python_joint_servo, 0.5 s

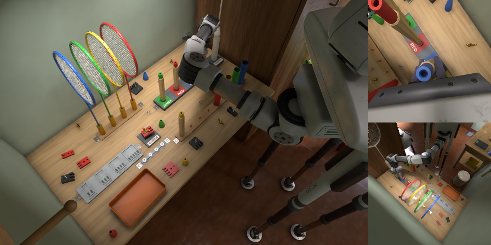R joints 27 100 107 86 97 93 45, 545 -494 138, 41 17 -90, 39 -92 0, 23. Torso joints 611. Base. Camera 574 429 1092, 0 -52 -85, -100 0 0
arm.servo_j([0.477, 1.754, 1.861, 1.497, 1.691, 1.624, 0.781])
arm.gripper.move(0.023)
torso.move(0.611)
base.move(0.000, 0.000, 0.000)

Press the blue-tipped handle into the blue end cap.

arm.servo_j([0.476, 1.752, 1.860, 1.497, 1.688, 1.622, 0.783])
arm.gripper.move(0.048)
